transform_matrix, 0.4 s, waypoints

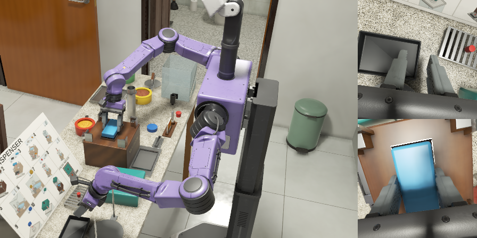R 497 67 159, 0 24 -97, 100 2 1, 54. L 472 460 72, 54 4 -84, 8 -100 0, 34. Base. Camera -56 1389 1206, 16 -80 -57, -97 -23 5
right matrix: -0.017 1.000 0.002 0.497 0.970 0.016 0.243 0.067 0.243 0.006 -0.970 0.159; gripper: 0.054
left matrix: 0.836 0.078 0.543 0.472 0.066 -0.997 0.042 0.460 0.545 0.001 -0.839 0.072; gripper: 0.034
base: 0.000 0.000 0.000

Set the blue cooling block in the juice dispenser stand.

right matrix: -0.018 1.000 0.002 0.497 0.970 0.016 0.243 0.067 0.243 0.007 -0.970 0.149; gripper: 0.044
left matrix: 0.836 0.078 0.543 0.472 0.066 -0.997 0.042 0.460 0.545 0.001 -0.838 0.072
